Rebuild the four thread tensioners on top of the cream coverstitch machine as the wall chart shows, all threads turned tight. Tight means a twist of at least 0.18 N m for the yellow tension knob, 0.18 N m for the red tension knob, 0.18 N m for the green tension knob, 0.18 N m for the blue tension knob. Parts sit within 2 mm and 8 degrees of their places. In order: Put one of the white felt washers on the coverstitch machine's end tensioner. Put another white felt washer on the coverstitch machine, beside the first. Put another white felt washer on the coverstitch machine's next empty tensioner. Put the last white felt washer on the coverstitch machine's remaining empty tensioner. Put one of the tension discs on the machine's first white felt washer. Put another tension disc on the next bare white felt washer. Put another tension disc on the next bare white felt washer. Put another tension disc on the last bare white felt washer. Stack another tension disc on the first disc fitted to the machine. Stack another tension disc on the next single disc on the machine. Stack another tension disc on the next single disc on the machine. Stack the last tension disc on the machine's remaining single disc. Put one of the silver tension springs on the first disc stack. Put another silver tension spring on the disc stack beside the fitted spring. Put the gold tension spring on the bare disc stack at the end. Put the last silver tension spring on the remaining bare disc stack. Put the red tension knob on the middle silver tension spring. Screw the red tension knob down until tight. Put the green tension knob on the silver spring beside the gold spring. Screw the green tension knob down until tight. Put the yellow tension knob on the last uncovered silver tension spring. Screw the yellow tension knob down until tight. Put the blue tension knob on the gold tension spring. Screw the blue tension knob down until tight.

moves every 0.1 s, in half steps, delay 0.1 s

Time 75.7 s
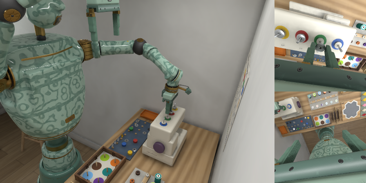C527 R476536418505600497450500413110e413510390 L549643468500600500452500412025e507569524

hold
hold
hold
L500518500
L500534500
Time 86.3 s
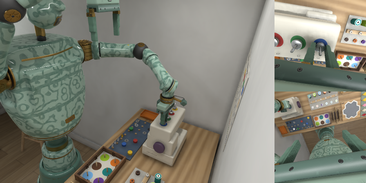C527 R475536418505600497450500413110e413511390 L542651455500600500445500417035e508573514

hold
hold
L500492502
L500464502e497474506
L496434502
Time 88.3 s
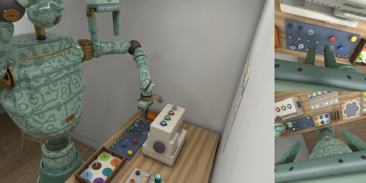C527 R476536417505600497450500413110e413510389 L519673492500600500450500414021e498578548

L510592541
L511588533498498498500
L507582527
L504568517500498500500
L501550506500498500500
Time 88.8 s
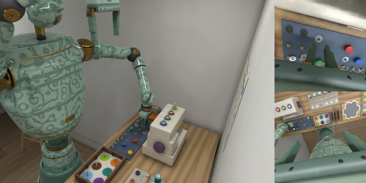C527 R476536418505600497450500413110e413510389 L521697502500600500451500413021e497589546

L500528500
Le503500492
hold
hold
L498512502
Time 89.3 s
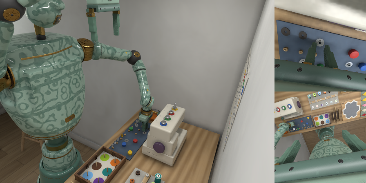C527 R475536418505600497450500413110e413510389 L522702502500600500452500412021e498592543

L498524502
L500528502
L500524500
L498520500
L500514500
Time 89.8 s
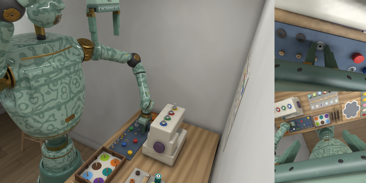C527 R476536418505600497450500413110e413510389 L521708503500600500452500412021e498595540

hold
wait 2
L500500500
L500498500
L500498500500500500489
hold
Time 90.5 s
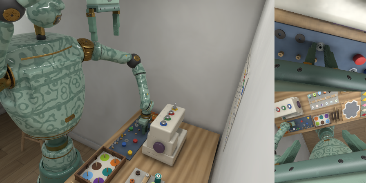C527 R476536418505600497450500413110e413510389 L521709503500600500452500412021e498596540

hold
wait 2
L498498500500500500497
L500482500500500500497
L502452502500500500506
L506422505
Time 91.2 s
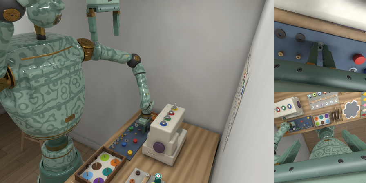C527 R476536418505600497450500413110e413510389 L521707503500600500452500412013e498596540

L509402507
L513394509
L515392510e484446543
L517392508e484448537
L521394508
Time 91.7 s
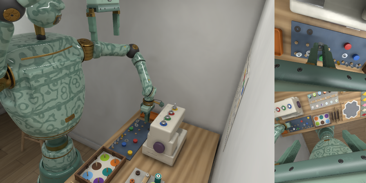C527 R476536418505600497450500413110e413510389 L524683504501600500452500412013e495582552

L525394507
L532396503
L538396500
L545400494
L553406489
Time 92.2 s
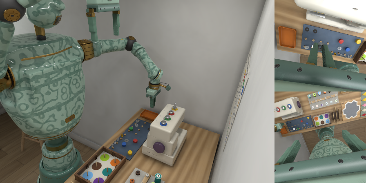C527 R475536418505600497450500413110e413510390 L532655505500600499452500412013e491573558

L562414484
L573428477
L584448466
L589476459e543486416
L583504458e541498410
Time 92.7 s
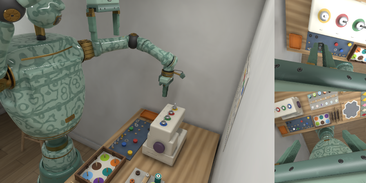C527 R475536418505600497450500413110e413510390 L549635500499600499452499412013e498567548

L564524468500500496500
L534536483
L513532495
hold
hold
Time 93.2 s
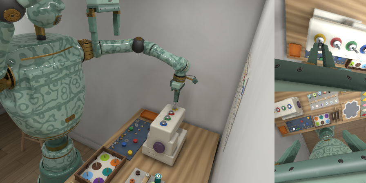C527 R476536417505600497450500413110e413510389 L563640494500600500452500412013e504570533

hold
L498500500
hold
L496502502
L496504502
L498508500
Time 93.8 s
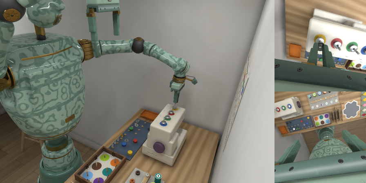C527 R476536418505600497450500413110e413510389 L563641494500600500452500412013e504570533

L498510500
L498512500
L498508500
L500504500
hold
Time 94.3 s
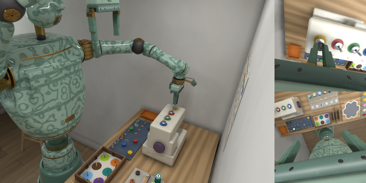C527 R476536418505600497450500413110e413510389 L563644494500600500452500412013e504571533

hold
hold
L498514500
L498528500
L500528500
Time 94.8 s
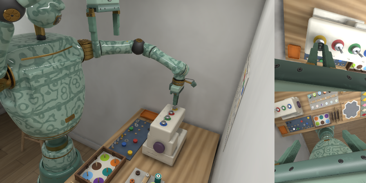C527 R475536418505600497450500413110e413510389 L563646494500600500452500412013e505572533

L500520500
hold
L498502500500500500510
L498500500500500500509
hold
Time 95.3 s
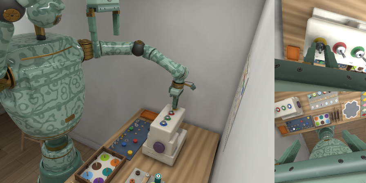C527 R475536418505600497450500413110e413510389 L563650494500600500452500412023e505574532

hold
L500494500
L500464500
L494430503
L469422513
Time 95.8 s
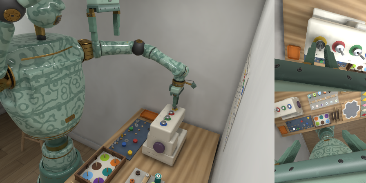C527 R476536418505600497450500413110e413510389 L563645494500600500452500412022e505573532

L441438524
L417472530
L403506528e460496580
L400538516e466506561
L403556500
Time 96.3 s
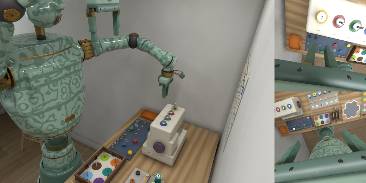C527 R475536418505600497450500413110e413510389 L544637499501600500452500412022e497567550

L409568489
L415572483
L419576482
L424580480
L428580477
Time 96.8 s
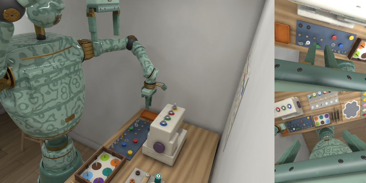C527 R476536418505600497450500413110e413510389 L522655496501600500452501412022e493572556

L428582475
L430582473
L435584471e522534458
L437586471e523540450
L439586472
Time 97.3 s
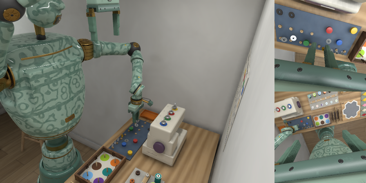C527 R475536418505600497450500413110e413510389 L504678489501600500452501412022e497581549

L445586472
L454582477498500502500
L469572487
L484556494
L494530497
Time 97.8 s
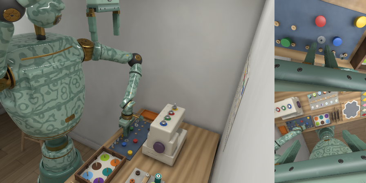C527 R476536418505600497450500413110e413510389 L492699483500600500452500412022e500594536

hold
L500500498
hold
L500500500
L502510498
L504522496
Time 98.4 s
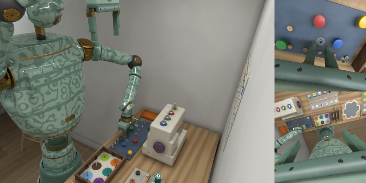C527 R476536418505600497450500413110e413510389 L492702483500600500452500412022e500597535

L504528496
L500526498
L500520500
L500514500
L500508500
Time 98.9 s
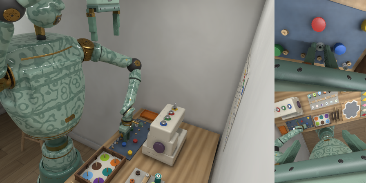C527 R476536418505600497450500413110e413510389 L493709482500600500452500412022e499601532

hold
hold
L500502500e505496494
L500500500500500500488e505496494
hold
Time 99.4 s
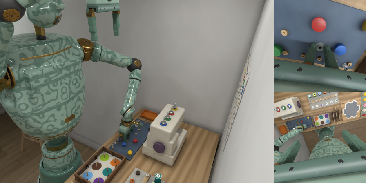C527 R475536418505600497450500413110e413510389 L493709482500600500452500412021e500601531

L498500500
hold
L498500500500500500496
hold
L500494500
L502468500
L510438503
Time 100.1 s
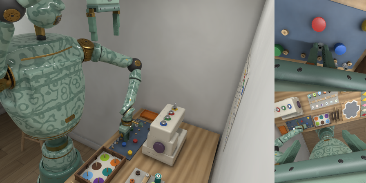C527 R476536418505600497450500413110e413510390 L493708482500600500452500412013e500601531

L523418508
L535408512
L543406512
L549404513
L551406513
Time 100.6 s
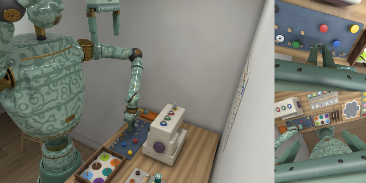C527 R476536418505600497450500413110e413510390 L501685485500600500452500412013e500588541

L551406511e491444531
L551408511
L555408510
L557412510
L561414508
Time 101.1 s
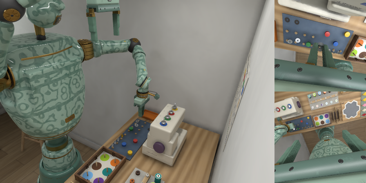C527 R475536418505600497450500413110e413510389 L515661487500600499452499412013e497575549

L566416507
L568418503
L574424499502502498500
L579432494
L586450483
